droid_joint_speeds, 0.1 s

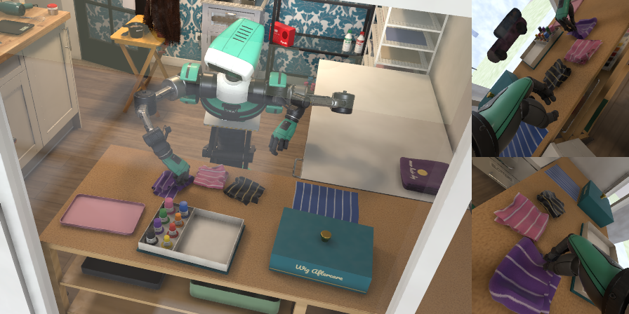R joints 115 32 -85 58 116 -80 -56, 673 -143 842, -2 -8 -100, 14 99 -8, 0, tips 16 40 126, 26 49 125, 8 51 127, -10 41 57, -22 41 51. L joints 126 81 -81 126 97 -73 17, 491 227 920, 0 0 -100, -86 51 0, 19, tips 15 -30 124, 23 -63 125, 6 -64 125, -10 -40 66, -21 -39 59. Torso joints 88. Base. Camera 2040 152 1993, -81 -5 -59, -11 99 7

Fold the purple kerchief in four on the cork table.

[0.05, 0.00, 0.04, -0.04, 0.00, -0.09, 0.00, 1.00, 0.000, 0.000, 0.000, 0.000, 0.000, 0.000, 0.000, 0.000, 0.000, 0.003, 0.013, -0.009, 0.000, 0.000, 0.000, 0.00, 0.00, 0.00, 0.00, 0.00, 0.00, 0.00, 0.80, 0.000, 0.000, 0.000, 0.000, 0.000, 0.000, 0.000, 0.000, 0.000, 0.000, 0.000, 0.000, 0.000, 0.000, 0.000, 0.000, 0.000, 0.000, 0.00]
